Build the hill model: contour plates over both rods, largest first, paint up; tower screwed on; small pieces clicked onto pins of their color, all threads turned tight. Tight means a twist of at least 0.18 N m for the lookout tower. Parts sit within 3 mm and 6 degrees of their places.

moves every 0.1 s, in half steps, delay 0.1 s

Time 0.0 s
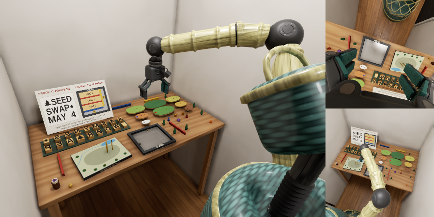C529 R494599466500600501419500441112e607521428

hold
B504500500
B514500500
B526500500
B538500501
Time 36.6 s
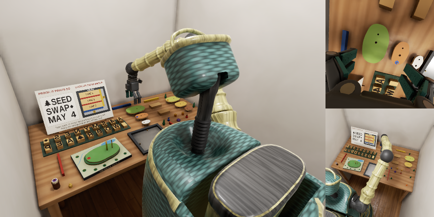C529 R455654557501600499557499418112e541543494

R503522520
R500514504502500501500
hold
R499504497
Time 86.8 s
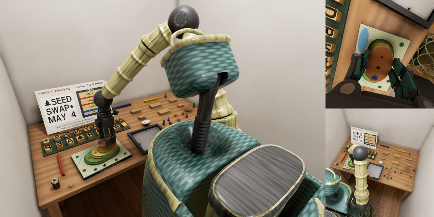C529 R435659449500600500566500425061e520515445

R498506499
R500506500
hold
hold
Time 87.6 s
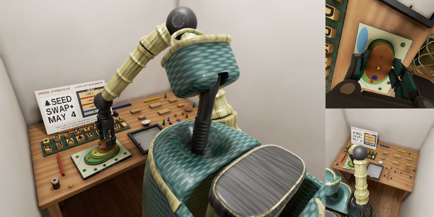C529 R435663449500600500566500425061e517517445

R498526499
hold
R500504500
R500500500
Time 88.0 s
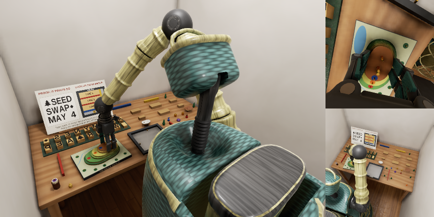C529 R435667449500600500566500425061e514519445

hold
R500500500500500500513
hold
hold
hold
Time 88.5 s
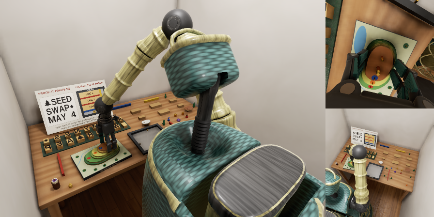C529 R435667449500600500566500425074e514518445

R500494500
R505468503
R512440511500500500521
R538434538
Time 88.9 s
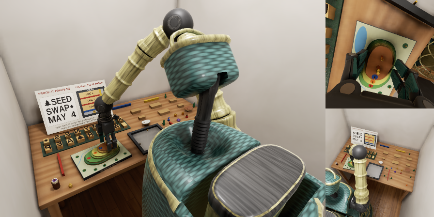C529 R435662449500600500566500425074e520516445

R564446566
R578468581
R586484588
R586490588499502497500
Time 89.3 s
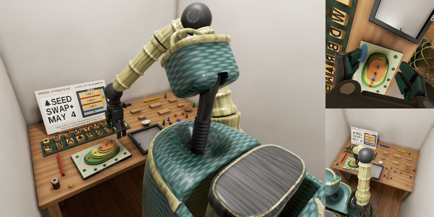C529 R447652462499600500566501425095e535512451

R588492589
R587492590501502498500
R587492590
R588494589501502498500e586510535
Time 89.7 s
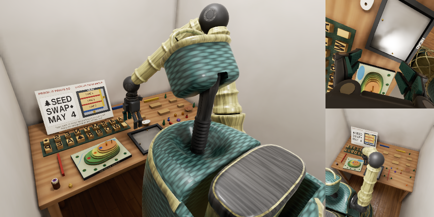C529 R468650483499600499565500424095e558513462

R590498590
R589500591501502498500
R587502590
R587504590503502499500
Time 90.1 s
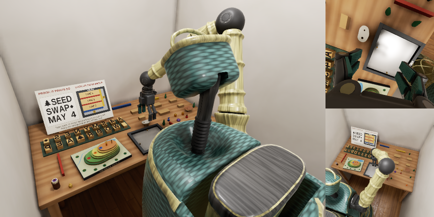C529 R485649501499600499565500424095e573516468

R587506590
R589504591501502498500
R587504590
R586504592501502498500
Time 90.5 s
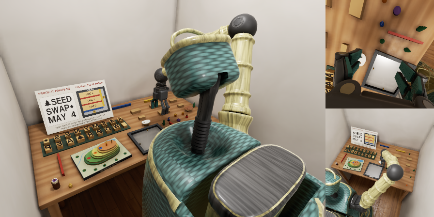C529 R506650523499600499564500423095e593522474

R589506591e559532522
R587512590504502498500e556534523
R587516590504504498500
R587516590
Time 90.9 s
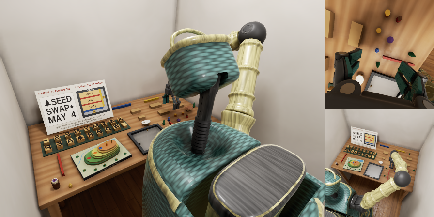C529 R525652542499600500563500422095e606530479

R587516590501502498500
R586518592
R587518590
R582518587e535544524
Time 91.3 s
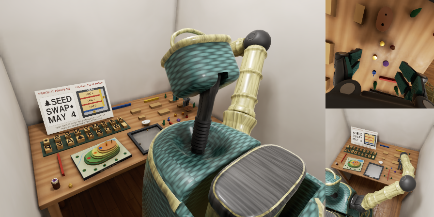C529 R544656562500600499561500421095e615539485

R575518579501502498500e530544524
R558524560
R537528540
R517522519
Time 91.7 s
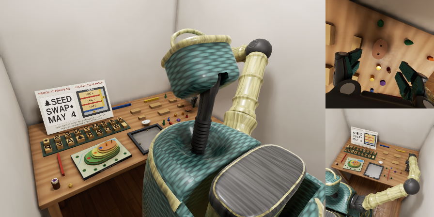C529 R559660577500600499561499421095e620548490

R504512505503500499500
R498504499
R498504499
hold
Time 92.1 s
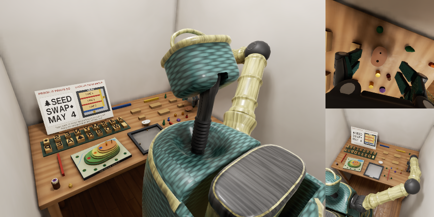C529 R560663578500600500561500421095e620548491

hold
hold
hold
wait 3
R499498497
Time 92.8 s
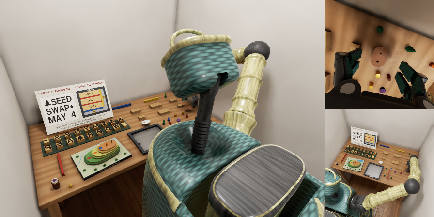C529 R560664578500600500561500421095e619548491

hold
hold
R498498499
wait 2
R502526501500500500467
R502552504500502500500
R501556503
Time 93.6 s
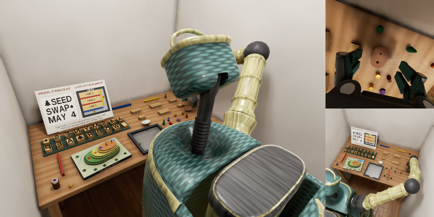C529 R560669578500600500560500420076e618551493

R500540500
R499518497
hold
hold
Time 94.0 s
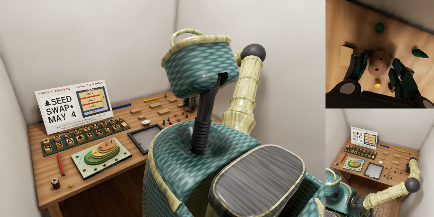C529 R560675579500600500560500420062e617552495

R498500499500500500474
hold
hold
hold
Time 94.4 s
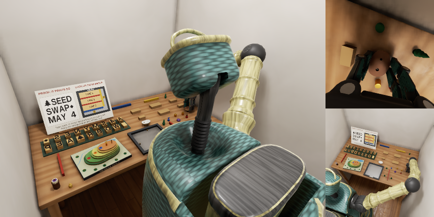C529 R560675579500600500560500420049e617553495

R501496498
R501482498
R498468499
R498458499
R498460499e510488487
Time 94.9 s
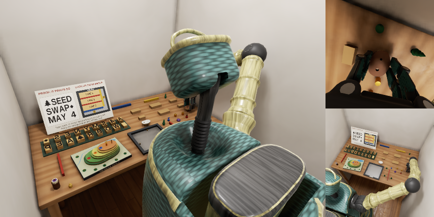C529 R560670579500600500560500420049e618550493

R500474500
hold
hold
hold
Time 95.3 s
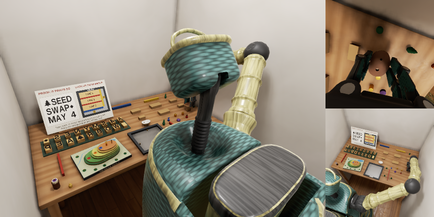C529 R561666579500600500560500420049e619550492

R475492475
R450484446
R429478426501498498500
R416474413e470456476
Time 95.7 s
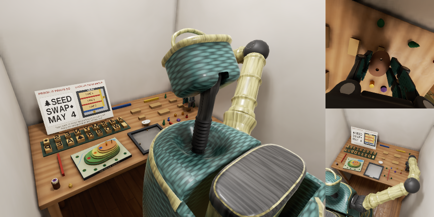C529 R554665572500600500560500420049e615543489

R410472408500498500500
R414474408
R415476411497498501500
R411476409
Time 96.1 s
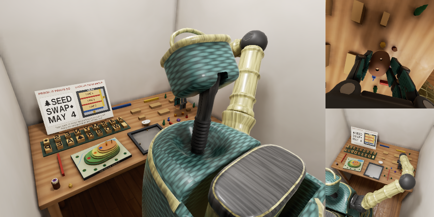C529 R535659552501600501561500421049e605533483

R410478408499498502500e455466477
R411480406499498502500
R411482409499498502500
R410484410497496501500
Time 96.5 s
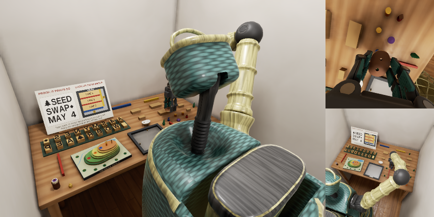C529 R516655532500600501563500422049e593524477

R410486408
R410488408
R410490408499498502500
R410492408e433480476
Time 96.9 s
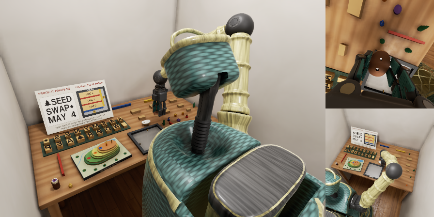C529 R499652515501600500564500423049e582519472

R410492408499498502500e432484478
R410492408
R410494408499498502500
R407496408499496502500
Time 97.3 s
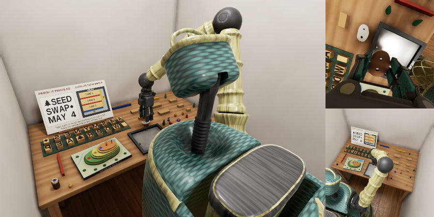C529 R477651492501600501565500424049e561513463

R407498408
R409500409497498501500
R409500409
R409502409499498502500
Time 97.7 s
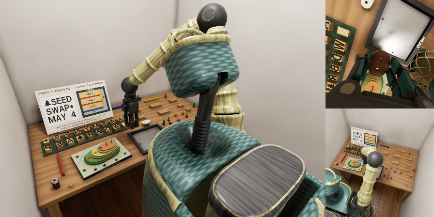C529 R460651475501600501566500425049e547512457

R412504411
R418508417
R437514437
R457518458
